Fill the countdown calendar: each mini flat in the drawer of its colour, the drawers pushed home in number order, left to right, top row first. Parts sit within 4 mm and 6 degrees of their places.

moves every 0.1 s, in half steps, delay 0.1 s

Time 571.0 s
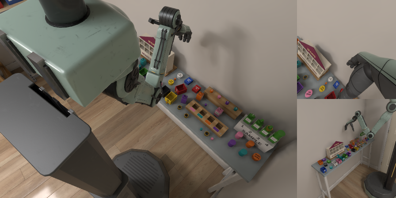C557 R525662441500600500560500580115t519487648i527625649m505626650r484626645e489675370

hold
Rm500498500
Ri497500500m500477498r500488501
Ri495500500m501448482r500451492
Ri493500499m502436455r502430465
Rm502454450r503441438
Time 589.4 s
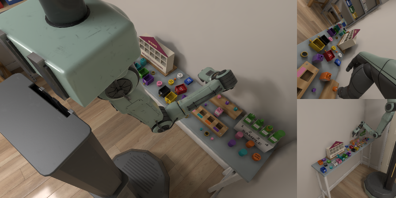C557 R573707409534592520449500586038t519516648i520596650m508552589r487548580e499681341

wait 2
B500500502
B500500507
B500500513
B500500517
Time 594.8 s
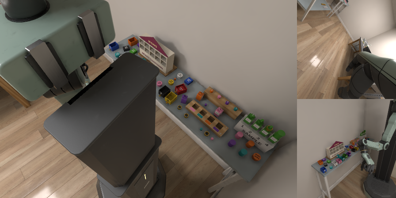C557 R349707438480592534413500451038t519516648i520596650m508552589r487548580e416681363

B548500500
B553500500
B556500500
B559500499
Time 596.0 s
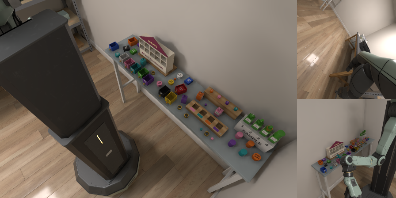C557 R290707485481592534413500451038t519516648i520596650m508552589r487548580e357681409

B551500500
B546500500
B541500500
B535500499
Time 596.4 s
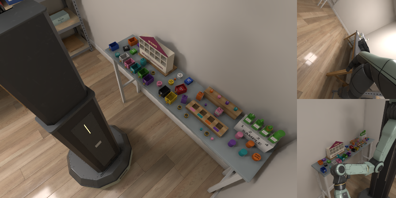C557 R272708499481592534413500451038t519516648i520596650m508552589r487548580e339681423

B529500499
B523500500
B516500500
B509500500
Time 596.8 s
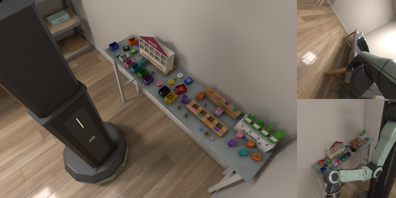C557 R262707507481592534413500451038t519516648i520596650m508552589r487548580e329681432

hold
B499500497
B499500492
B500500487
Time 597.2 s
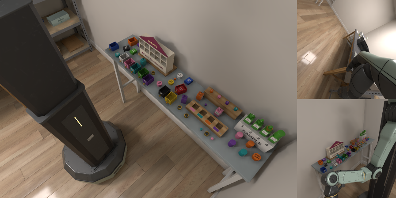C557 R261707509481592534413500452038t519516648i520596650m508552589r487548580e327681433

B500500483
B500500479
B500500475
B500500471
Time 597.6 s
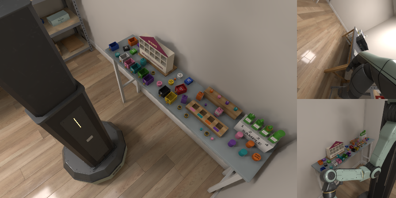C557 R267707513483592535410500456038t519516648i520596650m508552589r487548580e329681434

B500500467
R501500501 B500500464
B500500460
B500500456
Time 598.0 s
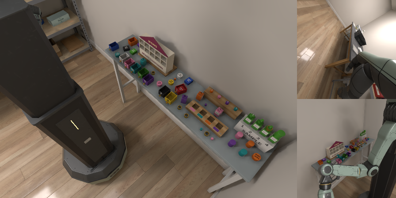C557 R280707522486592537406500465038t519516648i520596650m508552589r487548580e334681437

B500500453
B500500450
B500500447
B500500444
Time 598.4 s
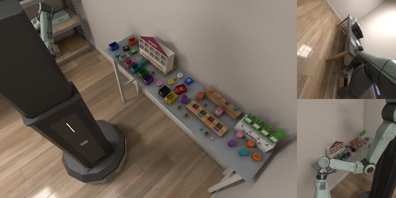C557 R300707531491592539402500479038t519516648i520596650m508552589r487548580e341681440

B500500442
B500500439
R503500499 B500500437
B500500435
